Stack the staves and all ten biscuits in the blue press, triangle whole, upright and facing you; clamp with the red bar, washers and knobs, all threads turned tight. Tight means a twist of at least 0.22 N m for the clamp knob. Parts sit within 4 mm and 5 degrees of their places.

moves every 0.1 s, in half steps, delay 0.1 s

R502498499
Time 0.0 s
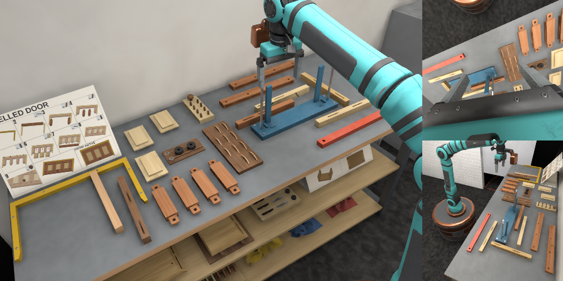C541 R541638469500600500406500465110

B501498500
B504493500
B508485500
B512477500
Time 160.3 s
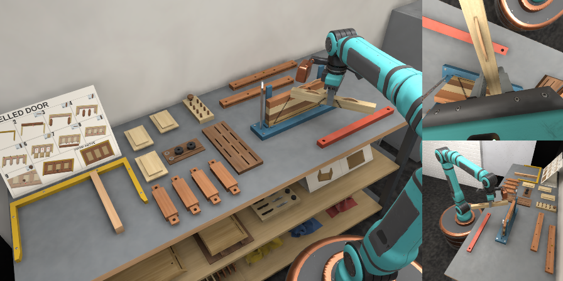C541 R595685504500600500455500411026

R465492542500446500500
R466492544500448500500
R466494547500448500500
R466494547500448500500
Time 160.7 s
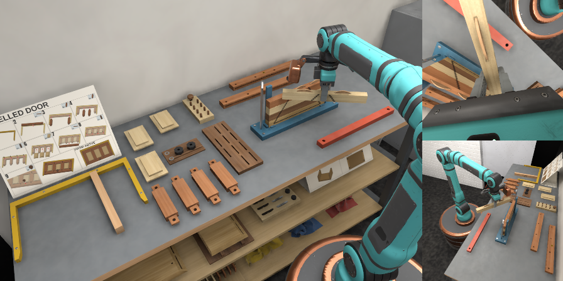C541 R590684511500600500483500401026

R466496549500446500500
R467496554500446500500
R465496558501446502500
R463498562501448502500
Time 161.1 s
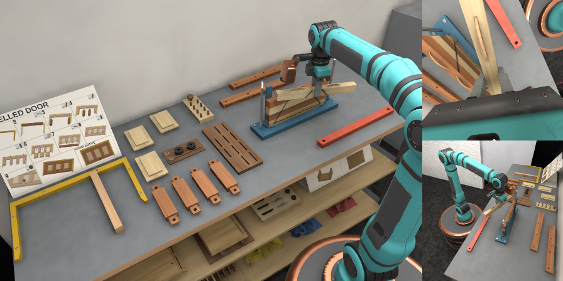C541 R584684519500600500512500401026

R463500565500450500500
R463500565500454500500
R469500557500462500500
R474498547500470500500
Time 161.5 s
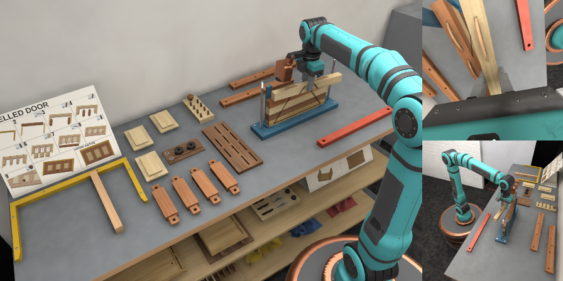C541 R578684529500600500538500408026

R485498528
R492498515500490500500
hold
hold
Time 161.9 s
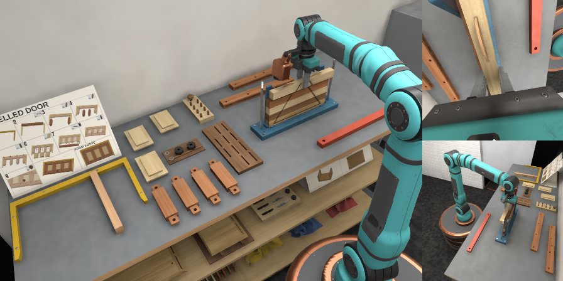C541 R576684534500600500547500412026

hold
hold
R500496497
hold
R502496496
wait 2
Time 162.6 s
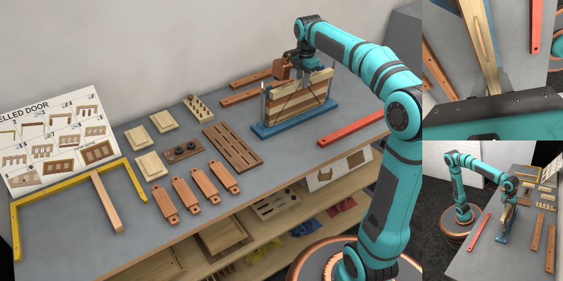C541 R576684534500600500548500412026

hold
hold
R492500512
R485504523
R482506525
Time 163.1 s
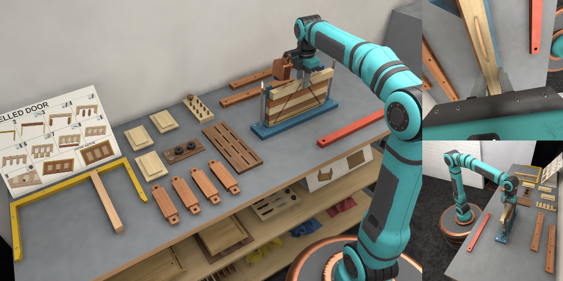C541 R576684534500600500548500412026

R485508520
R493506511
R498508504501502502500
R500512500
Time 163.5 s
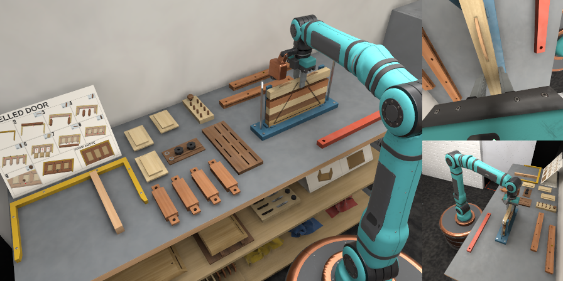C541 R573686538500600500548499412026

R500514497
R500512497
R499512498
hold
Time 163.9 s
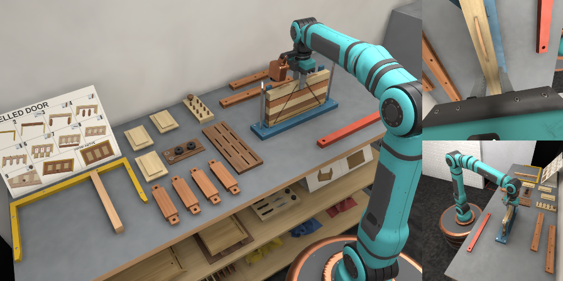C541 R573688538500600500547500412026

hold
hold
hold
R502500499500500500514
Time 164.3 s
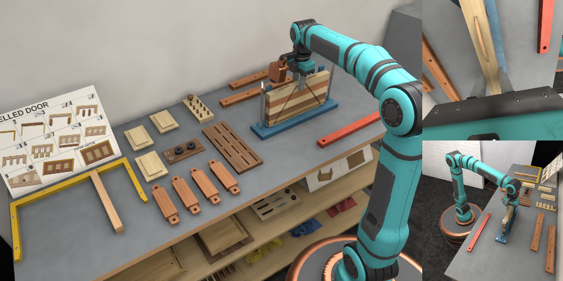C541 R573689538500600500547500412026

hold
hold
hold
R500486497
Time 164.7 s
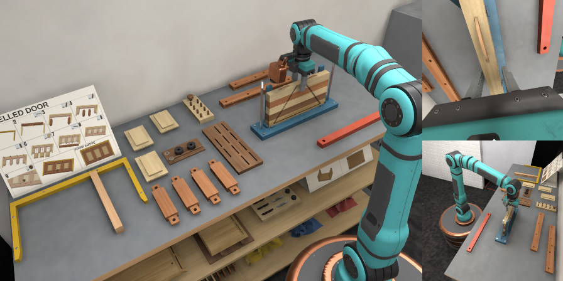C541 R573690538500600500547500412040

R500464497
R496428495500498500500
R491388492500494500500
R468368480500490500500
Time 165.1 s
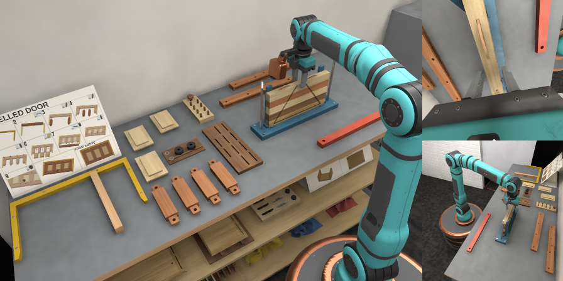C541 R573684538500600500548500412040

R435368463500484500500
R400390442500480500500
R372416427500474500500
R355444415500472500500
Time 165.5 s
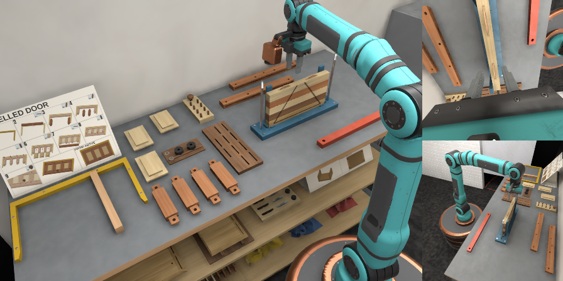C541 R563665533500600500555500416040

R346466412500468500500
R342482410500466500500
R342492410498464501500
R341500408498462501500
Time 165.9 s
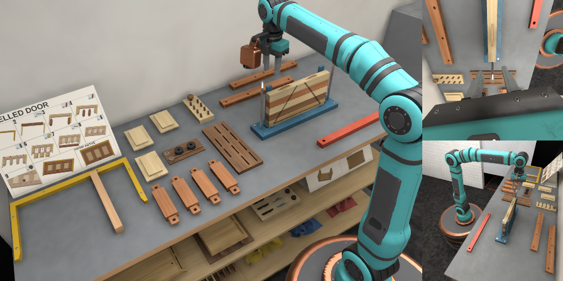C541 R540659520501600501568500427040

R343506407498462501500
R344512409500460503500
R344518409500458503500
R345524410500458503500
